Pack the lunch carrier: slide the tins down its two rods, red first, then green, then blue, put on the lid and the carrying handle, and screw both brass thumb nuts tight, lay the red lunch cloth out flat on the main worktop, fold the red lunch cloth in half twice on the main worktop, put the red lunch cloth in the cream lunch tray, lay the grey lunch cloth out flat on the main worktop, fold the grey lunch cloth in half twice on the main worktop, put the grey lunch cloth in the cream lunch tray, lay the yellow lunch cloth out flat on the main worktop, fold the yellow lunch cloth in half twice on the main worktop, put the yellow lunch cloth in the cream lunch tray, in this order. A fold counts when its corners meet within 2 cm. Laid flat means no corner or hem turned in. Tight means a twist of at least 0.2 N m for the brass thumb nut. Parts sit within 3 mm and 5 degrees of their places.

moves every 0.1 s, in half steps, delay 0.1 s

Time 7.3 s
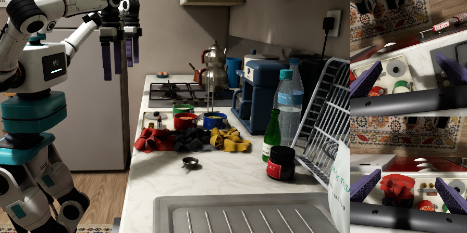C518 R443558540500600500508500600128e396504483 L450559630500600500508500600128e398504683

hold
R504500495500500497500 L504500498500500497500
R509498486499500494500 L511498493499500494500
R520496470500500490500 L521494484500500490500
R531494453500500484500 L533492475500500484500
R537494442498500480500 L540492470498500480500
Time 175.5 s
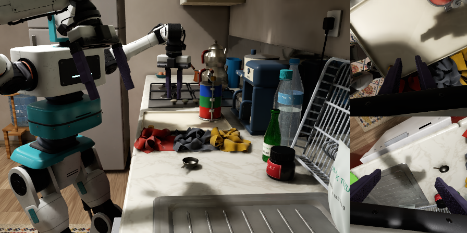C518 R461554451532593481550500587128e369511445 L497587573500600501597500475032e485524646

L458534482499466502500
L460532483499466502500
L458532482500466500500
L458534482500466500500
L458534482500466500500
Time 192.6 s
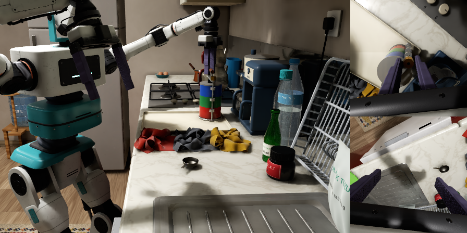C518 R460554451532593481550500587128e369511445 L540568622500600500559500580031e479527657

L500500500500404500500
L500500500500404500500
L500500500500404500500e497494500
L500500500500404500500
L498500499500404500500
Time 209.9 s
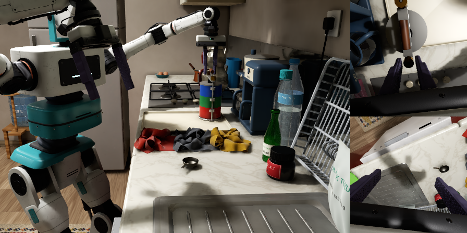C518 R461554451532593481550500587128e369511445 L540568622500600500400500494031e478525657

hold
hold
hold
hold
hold
L500500500500516500500
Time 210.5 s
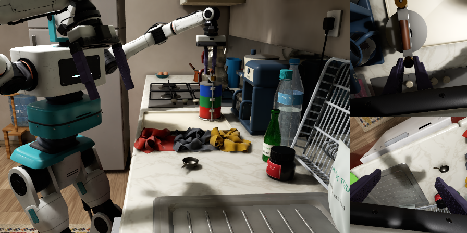C518 R461554451532593481550500587128e369511445 L540568622500600500400500494023e478525657

L500500500500532500500
L500500500500536500500
L500500500500536500500
L500500500500536500500
L500500500500536500500e498494499
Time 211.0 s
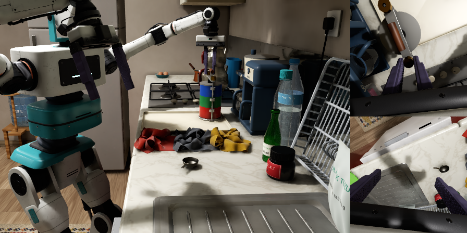C518 R461554451532593481550500587128e369511445 L540568622500600500403500522023e479526657

L500500500500536500500
L500500500500536500500
L500500500500536500500
L500500500500536500500
L500500500500534500500
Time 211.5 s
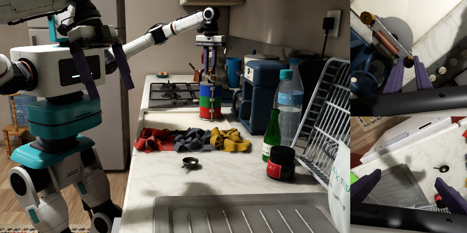C518 R461554451532593481550500587128e369511445 L540568622500600500416500554023e478526657

L500500500500534500500
L500500500500536500500
L500500500500536500500
L500500500500536500500
L500500500500536500500e501496498
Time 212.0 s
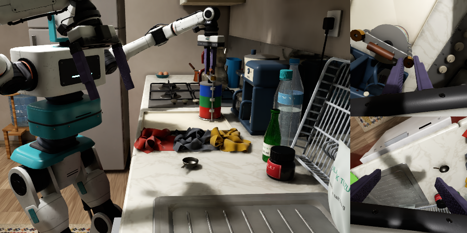C518 R461554451532593481550500587128e369511445 L540568622500600500439500579023e479527657

L500500500500536500500
L500500500500534500500
L500500500500534500500
L500500500500536500500
L500500500500536500500
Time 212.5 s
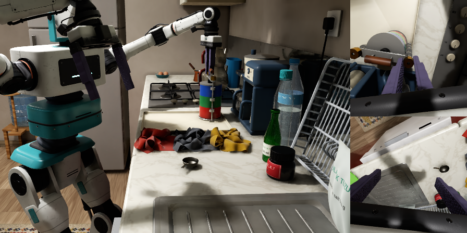C518 R461554451532593481550500587128e369511445 L540568622500600500469500595023e479527657

L500500500500536500500
L500500500500536500500
L500500500500536500500e497496500
L500500500500534500500
L500500500500534500500
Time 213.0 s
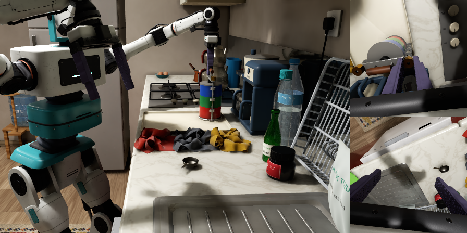C518 R461554451532593481550500587128e369511445 L540569622500600500503500600023e479527657

L500500500500536500500
L500500500500536500500
L500500500500536500500
L500500500500536500500
L499500502500536500500
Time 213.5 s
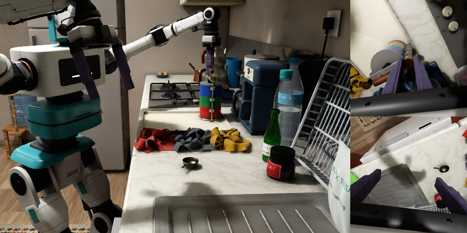C518 R461554451532593481550500587128e369511445 L540569622500600500537500593023e479527657

L499500502500536500500
L500500500500534500500e497496500
L500500500500534500500
L500500500500536500500
L500500500500536500500
